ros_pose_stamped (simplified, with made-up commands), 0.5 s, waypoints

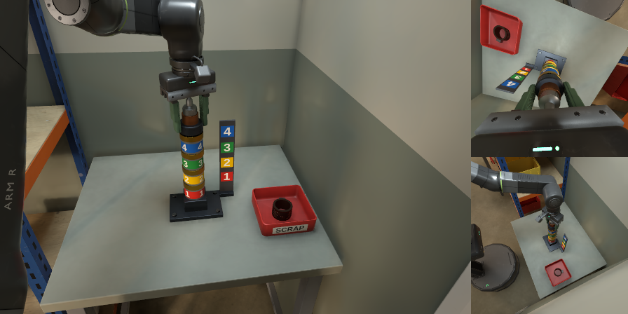R 664 -190 262, 0 0 -100, -44 90 0, 55. Base. Camera 18 -216 605, 82 -10 -56, -11 -99 3
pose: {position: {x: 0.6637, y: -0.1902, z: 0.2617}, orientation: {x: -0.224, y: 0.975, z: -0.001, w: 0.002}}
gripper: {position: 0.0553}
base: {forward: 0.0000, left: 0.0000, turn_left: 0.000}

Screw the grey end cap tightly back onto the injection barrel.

pose: {position: {x: 0.6640, y: -0.1898, z: 0.2626}, orientation: {x: 0.363, y: 0.932, z: 0.003, w: 0.001}}
gripper: {position: 0.0453}
base: {forward: -0.0002, left: 0.0002, turn_left: 0.000}
